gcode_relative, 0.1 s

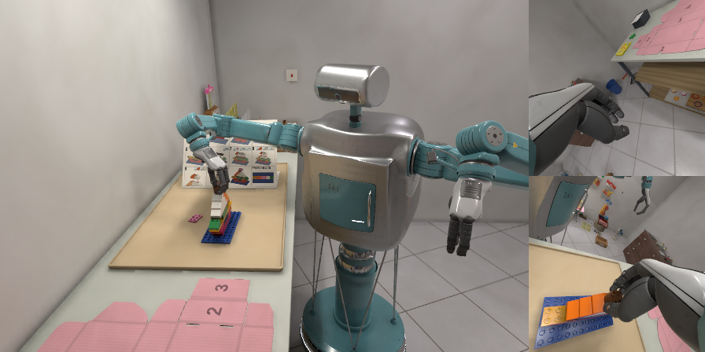R 419 -330 163, 1 0 -100, 19 98 0, 23, tips 17 28 124, 22 65 125, 4 67 125. L 428 350 200, 0 0 -100, -99 -13 0, 16, tips 15 -31 124, 21 -62 125, 4 -63 126. Base. Camera 1105 380 617, -73 -55 -40, -59 81 -5

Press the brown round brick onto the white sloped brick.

T1 G91 G1 X0.0 Y0.0 Z0.0 A0.0 B0.0 C0.0 S7.7
T1 M100 (thumb) -0.9 -1.0 0.0
T2 G91 G1 X0.0 Y0.0 Z0.0 A0.0 B0.0 C0.0 S16.1
